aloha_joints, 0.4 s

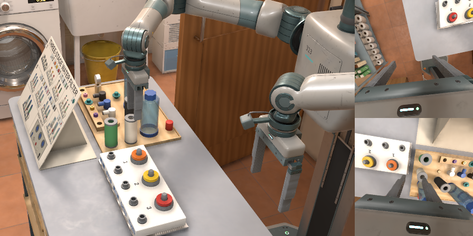R joints 94 43 -96 99 -87 86 -127, 627 -245 159, 0 1 -100, 6 -100 -1, 58. L joints -24 130 28 122 -59 70 -136, 468 353 307, 0 0 -100, 0 -100 0, 128. Torso joints 760. Base. Camera 1021 1113 1110, -31 -76 -57, -94 34 6
[-0.417, 2.268, 0.481, 2.128, -1.035, 1.221, -2.368, 1.00, 1.644, 0.746, -1.667, 1.723, -1.525, 1.508, -2.225, 0.45, 0.760, 0.000, 0.000, 0.000]

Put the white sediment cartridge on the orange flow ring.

[-0.416, 2.269, 0.481, 2.126, -1.034, 1.223, -2.368, 1.00, 1.625, 0.803, -1.698, 1.711, -1.548, 1.475, -2.293, 0.45, 0.759, 0.000, 0.000, 0.000]
